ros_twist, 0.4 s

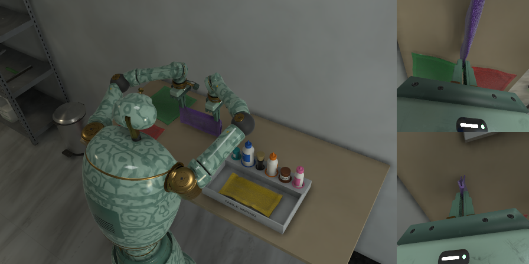R 569 -76 164, 1 0 -100, -100 -1 -1, 6. L 566 127 164, 1 1 -100, -100 0 -1, 5. Base. Camera -522 -856 1379, 55 46 -70, 57 -81 -8

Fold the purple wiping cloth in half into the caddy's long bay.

right_twist: {linear: {x: -0.127, y: 0.002, z: 0.056}, angular: {x: 0.00, y: 0.00, z: 0.00}}
right_gripper: {position: 0.007}
left_twist: {linear: {x: -0.123, y: -0.002, z: 0.057}, angular: {x: 0.00, y: 0.00, z: 0.00}}
left_gripper: {position: 0.006}
cmd_vel: {linear: {x: 0.000, y: 0.000}, angular: {z: 0.000}}
